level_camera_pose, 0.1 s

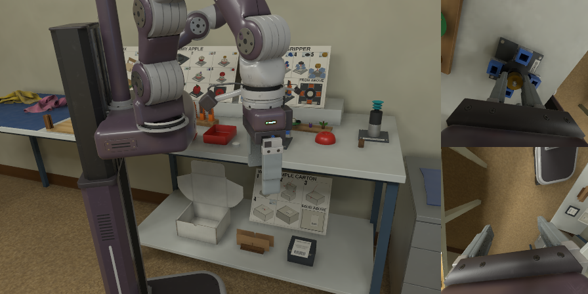R 60 277 531, 0 100 0, -14 0 99, 94. L 202 470 1330, 1 100 0, -19 0 -98, 32. Base. Camera 557, -2 39 92, 100 5 0
R515569383500600500486500599094 L551617582501600500481500402032 B500500500

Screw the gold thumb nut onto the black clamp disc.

L550618582501600500472500404000
